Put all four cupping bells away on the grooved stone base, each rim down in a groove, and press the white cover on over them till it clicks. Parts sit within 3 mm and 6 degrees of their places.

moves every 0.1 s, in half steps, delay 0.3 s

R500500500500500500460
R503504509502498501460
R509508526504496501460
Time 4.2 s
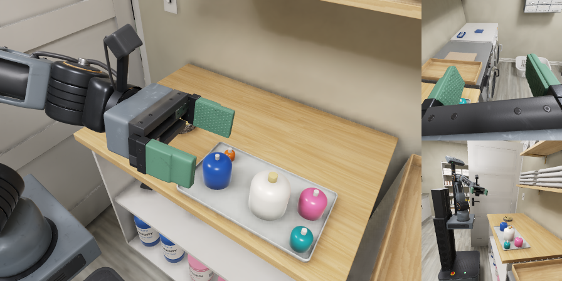C542 R499560310590507457458487410094e371538329

R515524547506492506500
R520544565511488512500
R521560575512486514460
R521566582512486516460
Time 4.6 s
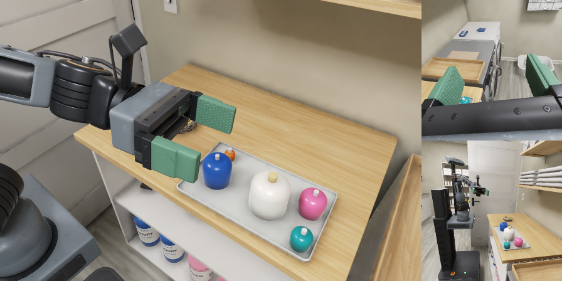C542 R500563316591510460461489409085e373537328

R518570583511488520463
R516572583509490519500
R514572582509490519500
R512572581508492521500
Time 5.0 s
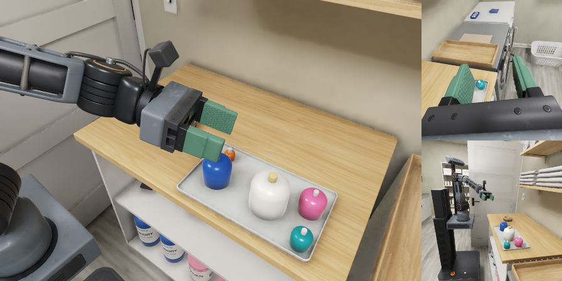C542 R505577333592524470471493405049e382535327

R511574581508494521500
R508574582508494521500
R507572580506496521500
R507572580506498521500
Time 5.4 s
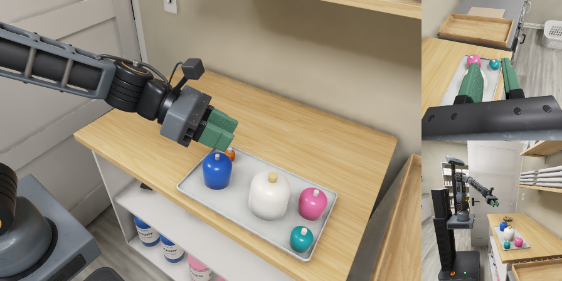C542 R507593351589540477477495403030e395535331

R505574579506500521500
R504574581506502521500
R504570581507502519500
R504570581507502517500
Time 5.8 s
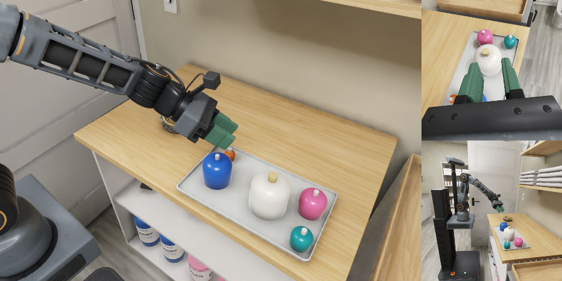C542 R509610369581555480479496402030e408537340

R502570580507504517500
R504568581507506517500
R504566581508508515500
R505562579510508514500
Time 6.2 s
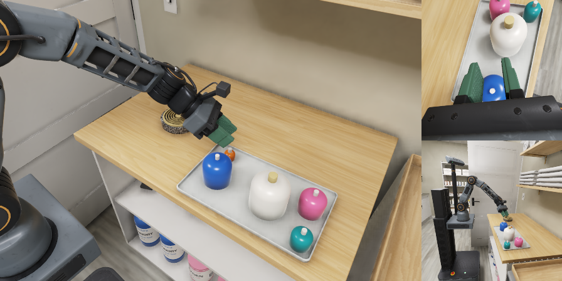C542 R509625387572566481476498403030e420543353

R503556564509506511500
R498548539503504509500
R497532518500502506500
hold
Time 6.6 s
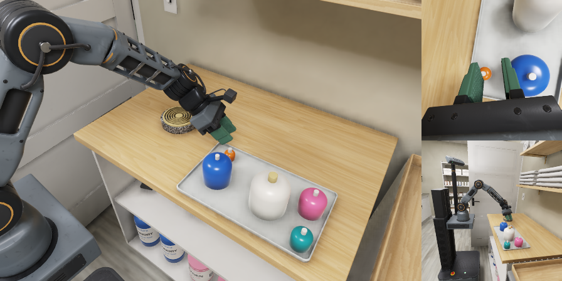C542 R510639404564575481471501404030e429553365

R500500500
hold
hold
R510508503
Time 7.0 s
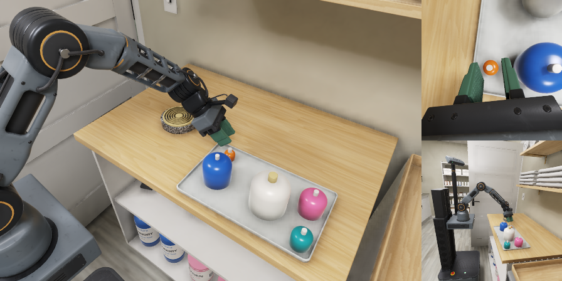C542 R510643406561576480470500405030e430556368

R522522505
R526534504
R522538505
R511534504
R504528501
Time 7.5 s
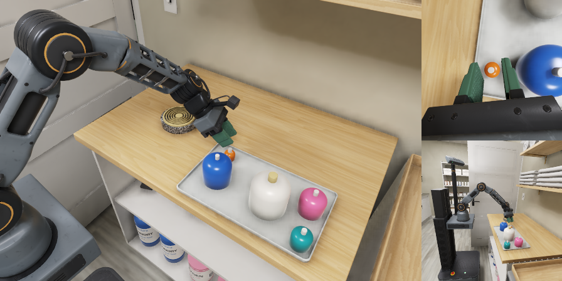C542 R513647407561576480470500405030e434559370

R501518498
hold
hold
R499500502502498501470
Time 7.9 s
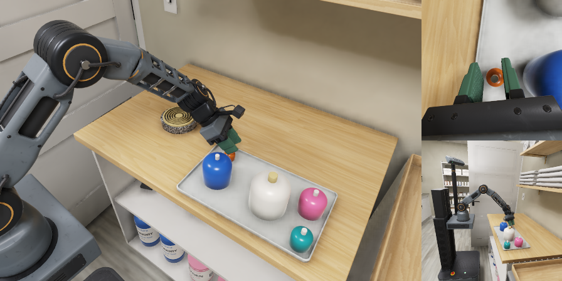C542 R515654407561576480470500405030e436563372

hold
R500498500500500500500
hold
hold
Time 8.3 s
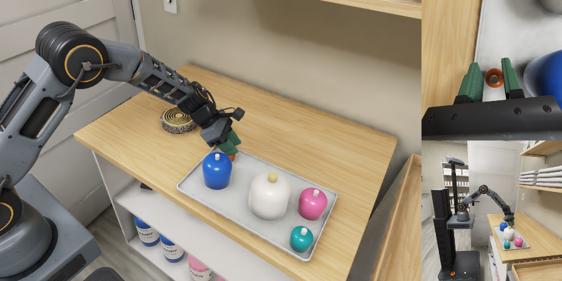C542 R515654407561577481470500404030e436563371

hold
hold
hold
hold
